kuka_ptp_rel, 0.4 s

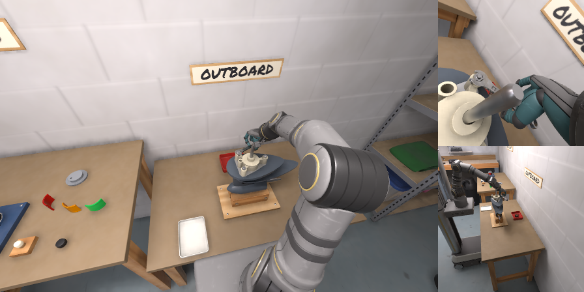R joints 49 14 30 107 27 32 -55, 511 -103 300, 1 0 -100, 97 24 1, 1, tips 16 30 90, 19 50 93, 6 38 53. Torso joints 542. Base. Head -12 44. Camera 22 141 818, 70 -15 -70, -21 -98 0

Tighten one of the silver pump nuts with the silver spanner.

PTP_REL {A1 -2.26, A2 -4.00, A3 -2.21, A4 4.42, A5 -2.27, A6 -4.32, A7 9.81}
GRIP(0.0)
SET_thumb({thumb_x -1.5, thumb_y -5.3, thumb_z 3.0})
SET_index({index_x -1.4, index_y 5.3, index_z 3.0})
SET_middle({middle_x 0.0, middle_y -1.2, middle_z 4.4})
